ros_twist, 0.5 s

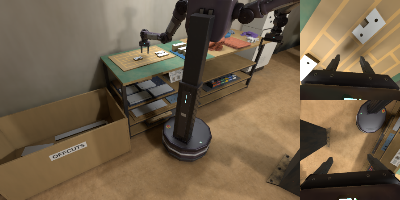R 301 -411 1138, 0 0 -100, 0 100 0, 110. L 199 695 904, 0 0 -100, -31 95 0, 63. Base. Camera -1261 -409 1635, 65 46 -61, 58 -82 0

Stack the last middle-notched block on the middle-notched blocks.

right_twist: {linear: {x: 0.000, y: 0.000, z: 0.000}, angular: {x: 0.00, y: 0.00, z: 0.00}}
right_gripper: {position: 0.110}
left_twist: {linear: {x: -0.152, y: 0.019, z: 0.005}, angular: {x: 0.00, y: -0.01, z: -1.19}}
left_gripper: {position: 0.063}
cmd_vel: {linear: {x: 0.000, y: 0.000}, angular: {z: 0.000}}
